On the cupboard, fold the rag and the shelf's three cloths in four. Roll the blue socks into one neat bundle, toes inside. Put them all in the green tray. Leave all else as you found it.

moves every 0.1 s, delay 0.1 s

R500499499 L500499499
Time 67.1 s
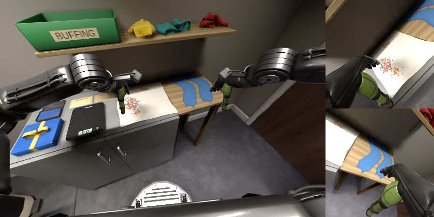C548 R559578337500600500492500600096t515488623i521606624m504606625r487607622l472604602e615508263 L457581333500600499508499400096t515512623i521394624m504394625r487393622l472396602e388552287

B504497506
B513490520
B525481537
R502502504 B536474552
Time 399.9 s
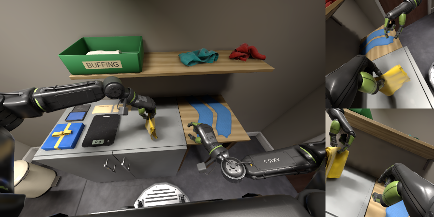C548 R533617321464573559494435576017t515524624i515569625m506543574r490540566l478539559e622569275 L482608331502600496406501466000t516460623i517445623m507455562r490457556l478458551e392551291

L494495492499482499500e492492492
L494497492499483500500
L495498493499484500500
L495499493500485501500
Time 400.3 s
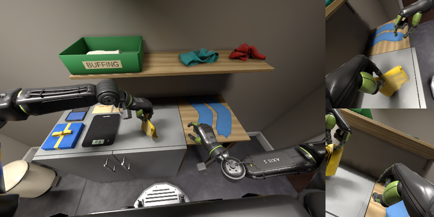C548 R533617321464573559494435576017t515524624i515569625m506543574r490540566l478539559e622569275 L479606328504600495418500443000t516460623i517445623m507455562r490457556l478458551e388548288

L495499493500485501500
L495499493500484501500
L495499493500483501500
L495499493501482501500
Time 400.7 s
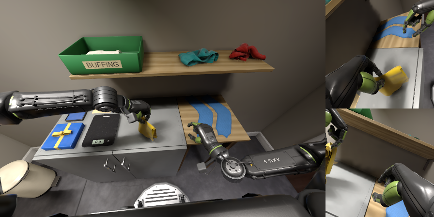C548 R533617321464573559494435576017t515524624i515569625m506543574r490540566l478539559e622569275 L477606325504600495432499427000t516460623i517445623m507455562r490457556l478458551e387547287

L495500493501482501500
L495500493501482501500e506498505
L495500493500481502500
L495500493500482501500
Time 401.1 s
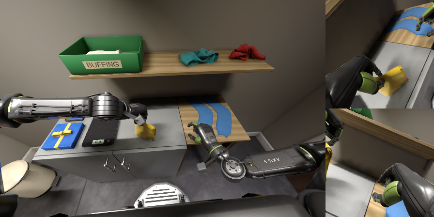C548 R533617321464573559494435576017t515524624i515569625m506543574r490540566l478539559e622569275 L475607322503600497457499410000t516460623i517445623m507455562r490457556l478458551e388548288

L495500493501483501500
L495500493501484501500
L496501493500485501500
L496501494500486502500
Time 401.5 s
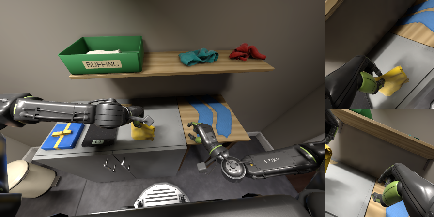C548 R533617321464573559494435576017t515524624i515569625m506543574r490540566l478539559e622569275 L473607320502600498482499402000t515460623i517445623m507455562r490457556l478458551e391548291

L496501495501487502500
L497501496501490501500
L497501496500492500500e508498505
L498501497500494500500
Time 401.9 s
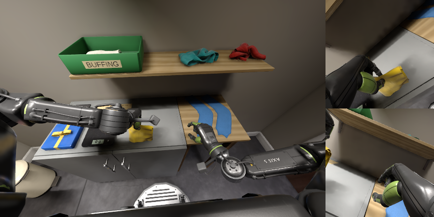C548 R533617321464573559494435576017t515524624i515569625m506543574r490540566l478539559e622569275 L471608318500600499502499400000t515460623i517445623m507455562r490457556l478458551e395549294

L499502498501496501500
L499504500
L499504502502500500500
L498506505503500500500
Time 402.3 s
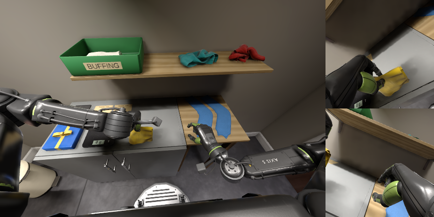C548 R536619320464573559494435576017t515524624i515569625m506543574r490540566l478539559e624570275 L473611317500600500509500400000t515460623i517445623m507455562r490457556l478458551e400551295

L498507509504500500500
L498509512505500500500
L498511512506500501500
L499511512506500501500
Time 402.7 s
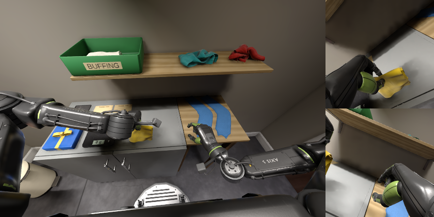C548 R536619320464573559494435576017t515524624i515569625m506543574r490540566l478539559e624570275 L472615321499600505509505401000t515460623i517445623m507455562r490457556l478458551e399554295

L499511512507501500500
L498513513508501500500
L497515514508500501500
L498518515509500500500e505513502
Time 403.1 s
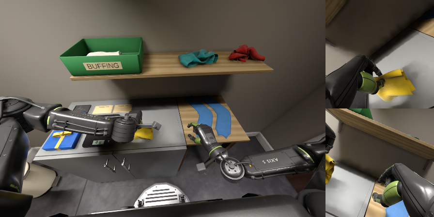C548 R536619320464573559494435576017t515524624i515569625m506543574r490540566l478539559e624570275 L472620328498599516508516402000t515460623i517445623m507455562r490457556l478458551e400558295

L499519516510500500500
L498517514510500501500
R500498499500500500500 L498515513510500501500
R499499499 L499515512509500500500
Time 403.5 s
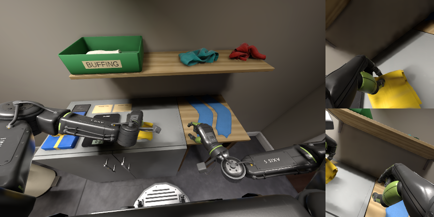C548 R533617321464573559494436576017t515524624i515569625m506543574r490540566l478539559e622568275 L469626336497596529508529405000t515460623i517445623m507455562r490457556l478458551e400563297

L499513511508500500500
L498511511507500501500
L498510511507500501500e505509501
L499509509507500500500e505506502
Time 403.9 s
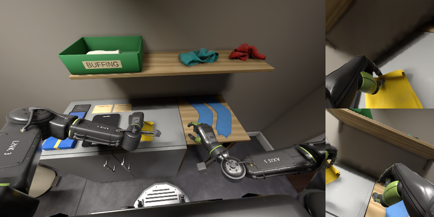C548 R533617321464573559494436576017t515524624i515569625m506543574r490540566l478539559e622569275 L469633342496591540507541409000t515460623i517445623m507455562r490457556l478458551e402569297

L499508507506500500500
L499506506505500500500
L499504503503500500500
L499501501
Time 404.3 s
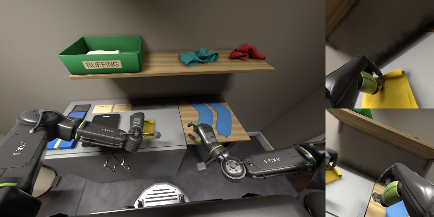C548 R533617321464573559494436576017t515524624i515569625m506543574r490540566l478539559e622569275 L468637346496587548507549413000t515460623i517445623m507455562r490457556l478458551e404572297

hold
hold
L499496497498500500500
L499493495496500499500
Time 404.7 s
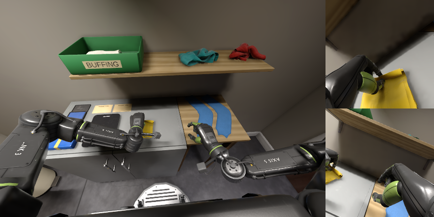C548 R533617321464573559494436576017t515524624i515569625m506543574r490540566l478539559e622569275 L468637347496587549507549413000t515460623i517445623m507455562r490457556l478458551e404573297

L499489493492500499500
L498485490489500499500
L498481488487500499500
L499480486487500499500e494477500
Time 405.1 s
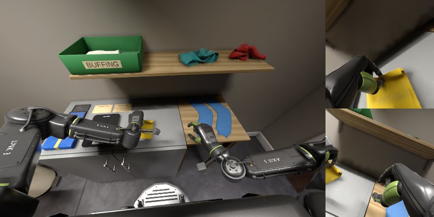C548 R533617321464573559494436576017t515524624i515569625m506543574r490540566l478539559e622569275 L468632343497593537508537407000t515460623i517445623m507455562r490457556l478458551e401568297

L499479486488500499500
L498479487490500499500
L496479487492500500500
L495478487494500500500
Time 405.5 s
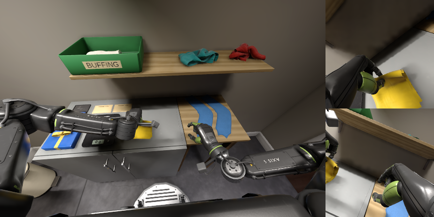C548 R533617321464573559494436576017t515524624i515569625m506543574r490540566l478539559e622569275 L468625337499597522508522403000t515460623i517445623m507455562r490457556l478458551e398559296

L493476487495500499500
Re501500500 L491475487496500499500e489481492
L490474488496500500500
L489473488497500500500
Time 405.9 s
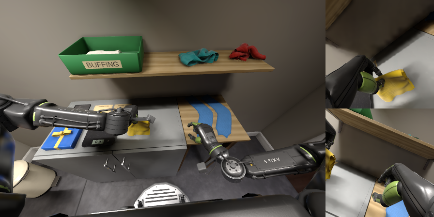C548 R533617321464573559494436576017t515524624i515569625m506543574r490540566l478539559e622569275 L465613331499599514508514401000t515460623i517445623m507455562r490457556l478458551e393552293

L488471491498500500500
L487471494498500500500
L487470496
L488469497500500500500e489483485
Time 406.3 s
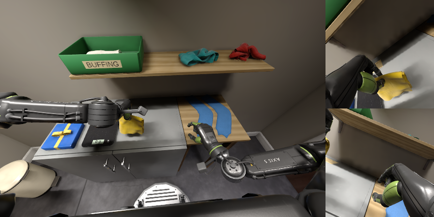C548 R533617321464573559494436576017t515524624i515569625m506543574r490540566l478539559e622568275 L460602328499599511508511401000t515460623i517445623m507455562r490457556l478458551e387544287

L487467499501499500500e489482484
L487466499502500500500e490485483
L486465499503500501500e489486482
L485464500503500501500
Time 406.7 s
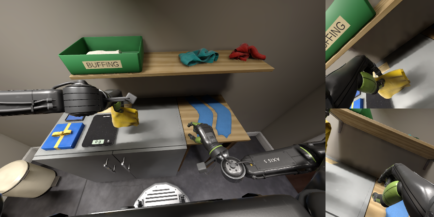C548 R533617321464573559494436576017t515524624i515569625m506543574r490540566l478539559e622569275 L454586328499599513508513401000t515460623i517445623m507455562r490457556l478458551e382538279

L485464500502500500500
L486464500502500500500
L486464500
L486464501501500500500
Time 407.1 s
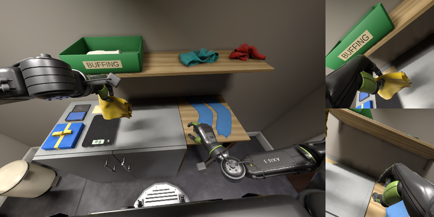C548 R533617321464573559494436576017t515524624i515569625m506543574r490540566l478539559e622569275 L447571329499599517508517402000t515460623i517445623m507455562r490457556l478458551e378533272

L486464502
L485462503499500500500e498489489
L484460505e500487491
L483459506498499500500e501488494
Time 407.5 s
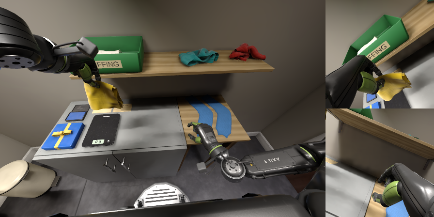C548 R533617321464573559494436576017t515524624i515569625m506543574r490540566l478539559e623569275 L441555330499599516508517402000t515460623i517445623m507455562r490457556l478458551e376529266

L484459506498499500500e504488498
L485460506498500500500e505488500
L486465506497500500500
L488470506
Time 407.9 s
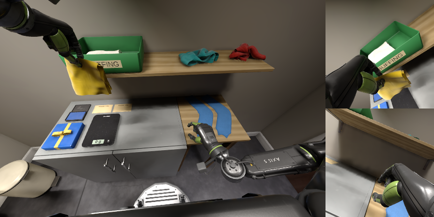C548 R533617321464573559494436576017t515524624i515569625m506543574r490540566l478539559e623569275 L434537334499599513508513401000t515460623i517445623m507455562r490457556l478458551e377524264

L491478504499500500500
L495485502499500500500
L498493500
L500497499
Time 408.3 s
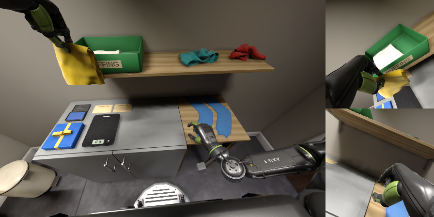C548 R533617321464573559494436576017t515524624i515569625m506543574r490540566l478539559e623569275 L430529336500599510508510401000t515460623i517445623m507455562r490457556l478458551e380520266

hold
hold
hold
hold
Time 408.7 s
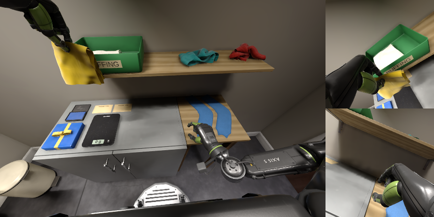C548 R533617321464573559494436576017t515524624i515569625m506543574r490540566l478539559e623569275 L430529336499599511508511401000t515460623i517445623m507455562r490457556l478458551e380520266

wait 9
L499499502
L499499505
L499500510499500500500
L499500514498500500500
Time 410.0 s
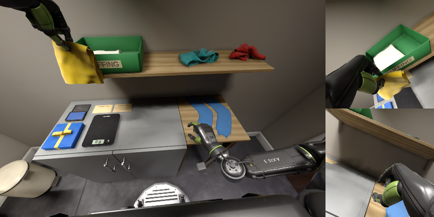C548 R533617321464573559494436576017t515524624i515569625m506543574r490540566l478539559e623569275 L430529338499599510508510401000t515460623i517445623m507455562r490457556l478458551e380520266

L499499518498500500500
L499499520
L498500521498500500500e509496511
L498500522498500500500e511495511
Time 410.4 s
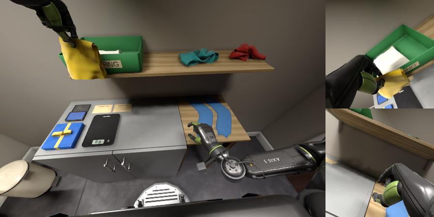C548 R533617321464573559494436576017t515524624i515569625m506543574r490540566l478539559e622569275 L430529345499600508508508401000t515460623i517445623m507455562r490457556l478458551e383519271

L498499521498500500500
L498499520
L498500518499500500500
L498502517498500500500
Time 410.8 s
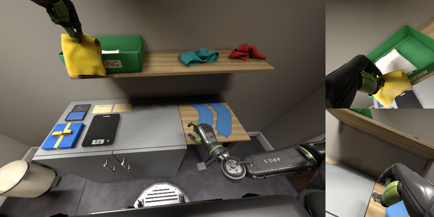C548 R533617321464573559494436576017t515524624i515569625m506543574r490540566l478539559e623568275 L429529356500600504508504400000t515460623i517445623m507455562r490457556l478458551e388517276

L498502517498500500500
L499502517498500500500
L499504516497500500500
L498505516497500500500
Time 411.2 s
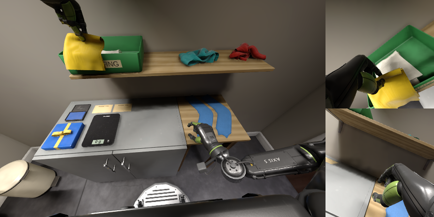C548 R533617321464573559494436576017t515524624i515569625m506543574r490540566l478539559e623568275 L428531364500600499508499400000t515460623i517445623m507455562r490457556l478458551e393517282

L498505516498499500500
R500499499 L498505515498499500500
L499505514498500500500
L499505514498500500500
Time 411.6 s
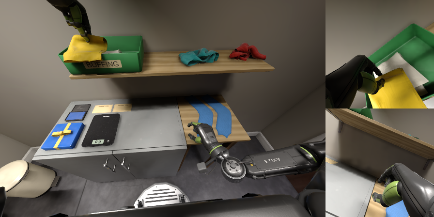C548 R534617321464573559494436576017t515524624i515569625m506543574r490540566l478539559e623568275 L427534371500600495508495401000t515460623i517445623m507455562r490457556l478458551e399518287

L499506514498500500500
L498508513
L498509513499500500500
L498510513498500500500
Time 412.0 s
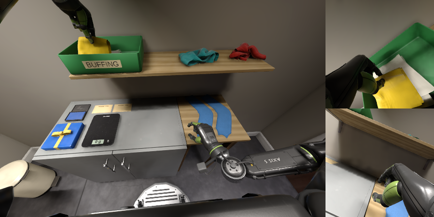C548 R533617321464573559494436576017t515524624i515569625m506543574r490540566l478539559e622568275 L427537377500600492508492401000t515460623i517445623m507455562r490457556l478458551e405519292

L499511513498500500500
L499510513498500500500
L499509511
L499508508499500500500
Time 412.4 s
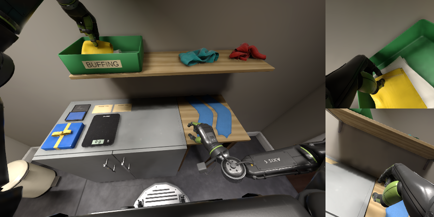C548 R534617321464573559494436576017t515524624i515569625m506543574r490540566l478539559e623568275 L426543384501599488508488401000t515460623i517445623m507455562r490457556l478458551e412521297

L499506505
L499503503
L499501501500500500500
hold
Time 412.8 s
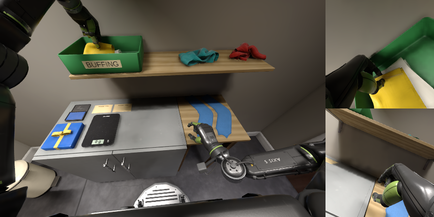C548 R533617321464573559494436576017t515524624i515569625m506543574r490540566l478539559e623568274 L426545386501599487508487401000t515460623i517445623m507455562r490457556l478458551e416522299

L500499498
hold
hold
L499499498501500500500
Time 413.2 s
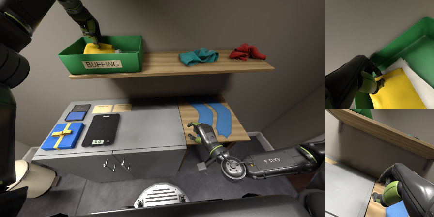C548 R533617321464573559494436576017t515524624i515569625m506543574r490540566l478539559e623568274 L426546387501599487508487401000t515460623i517445623m507455562r490457556l478458551e416522299

L499500499502500500500
L499501499503500500500e491499496
L499501499504500500500
L499500499504500500500
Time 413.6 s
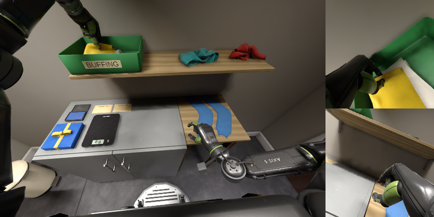C548 R533617321464573559494436576017t515524624i515569625m506543574r490540566l478539559e622568274 L426546387500599490508490401000t515460623i517445623m507455562r490457556l478458551e414522298

L499500499504500500500
L499499500504500500500t500498499i500502499m500500502r500501502l500501501
L499499499504500500500t500507501i499494501m500502507r500502506l500501503
L500498499505500500500t499513502i498488502m500501507l501502507
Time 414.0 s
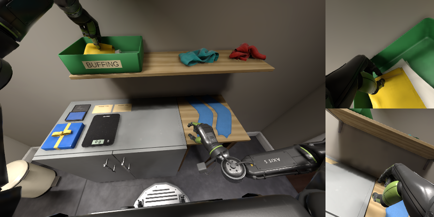C548 R534617321464573559494436576017t515524624i515569625m506543574r490540566l478539559e623568275 L426546387500600496508496400000t515461622i517445623m507455564r490458557l478459552e409523296

L499498499504500500500l501501504
L500498500504500500500t500512501i499489501m500500502r500500502l500500502
L500498500504500500500m500500502r500500502l500500502
L499499500503500500500m500500502r500500502
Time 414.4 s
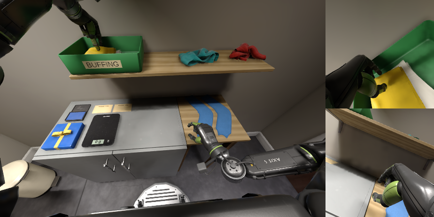C548 R534617321464573559494436576017t515524624i515569625m506543574r490540566l478539559e623568275 L426546388500600503508503400017t515475624i515430625m507456570r490459562l478460557e405523295

L499498500502500500500t500502500m500500502r500500502
L499498499502500500500m499500502r500500502l500500501
L500497499503500501500m499500502
L500495498503500501500m500500502r500500501
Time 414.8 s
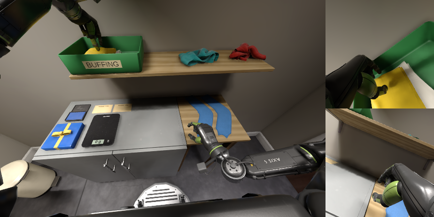C548 R534617321464573559494436576017t515524624i515569625m506543574r490540566l478539559e623568275 L426546388500600506508506401021t515478624i515428626m506456573r490459565l478460559e404524294

L500492498502500500500l501501501
L500488497502500500500
L500485497503500500500
L500483496503500500500
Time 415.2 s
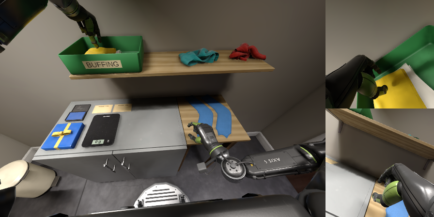C548 R534617321464573559494436576017t515524624i515569625m506543574r490540566l478539559e623568275 L426542388499600510508510401021t515478624i515428626m506456574r490460566l479461560e403523293

L500481495503500500500
L500480495503500500500
L500480495503500500500
L500482495503500500500
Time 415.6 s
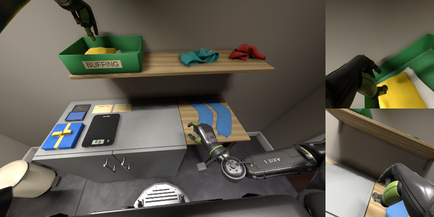C548 R534617321464573559494436576017t515524624i515569625m506543574r490540566l478539559e623568275 L426534387499599514508514401021t515478624i515428626m506456574r490460566l479461560e403520291

L500484494503500501500
L501486490503500501500
L503487485503500500500e491494489
L506487479504500500500e487493486
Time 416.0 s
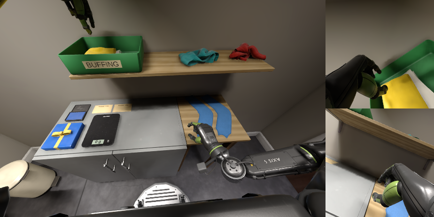C548 R534617321464573559494436576017t515524624i515569625m506543574r490540566l478539559e623568275 L427527384498598519508519402021t515478624i515428626m506456574r490460566l479461560e402518289

L508488474505500500500
L509488470505500500500
L510489469504500500500
L510491471503500500500
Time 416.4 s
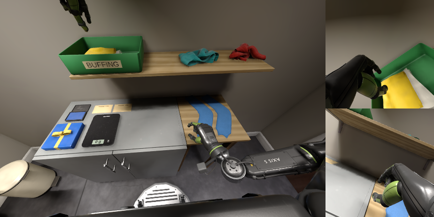C548 R534617321464573559494436576017t515524624i515569625m506543574r490540566l478539559e623568275 L430522373498596526508527404021t515478624i515428626m506456574r490460566l479461560e394516282

L509492475503500500500
L507494481502500500500
L504496487501501500500
L501497493
